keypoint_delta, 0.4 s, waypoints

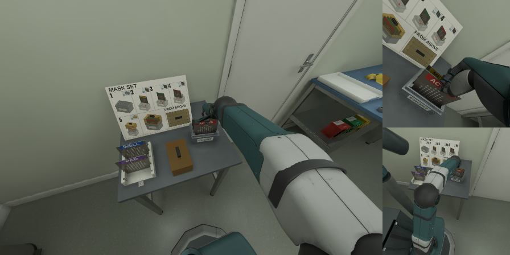R 73 461 428, 0 100 9, -14 -9 99, 0, tips 15 39 124, 23 51 125, 6 52 125. Base. Head 71 50. Camera 626, 0 77 64, 100 0 0

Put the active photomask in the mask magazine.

R501529499500500500500500500t502512496i499494498m500495497 B500500500 E500500
